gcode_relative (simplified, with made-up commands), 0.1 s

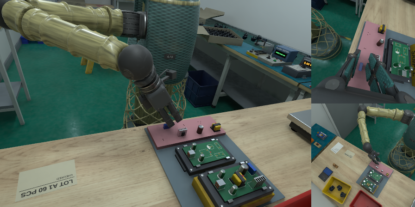R 669 -88 68, -12 55 -83, 97 23 0, 26. Camera 1141 -246 441, -81 17 -56, 14 98 11

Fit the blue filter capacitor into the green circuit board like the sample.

G91 G1 X0.3 Y0.0 Z-1.4
